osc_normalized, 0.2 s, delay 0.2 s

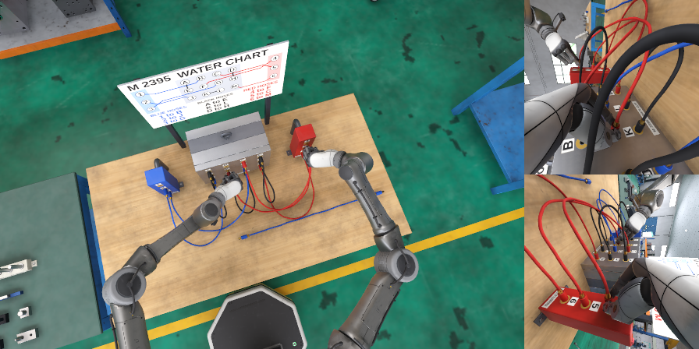R 777 -467 180, 75 0 -66, 0 100 0, 0, tips 17 42 133, 16 66 136, 7 48 67, -11 47 60. L 781 -131 120, 75 0 -66, 0 100 0, 2, tips 17 -38 134, 17 -63 136, 7 -49 67, -11 -47 60. Base. Camera 459 -161 1350, 23 -8 -97, -30 -95 1

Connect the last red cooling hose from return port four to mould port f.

[0.002, -0.003, -0.001, 0.000, 0.000, 0.000, 1.00, -0.006, -0.047, 0.041, -0.016, 0.034, 0.038, 0.000, 0.000, 0.000, 0.000, 0.000, 0.000, 0.010, 0.002, -0.001, 0.000, 0.000, 0.000, 1.00, 0.001, -0.005, -0.008, 0.003, 0.013, -0.010, 0.000, 0.000, 0.000, 0.000, 0.000, 0.000, 0.000, 0.000, 0.000]
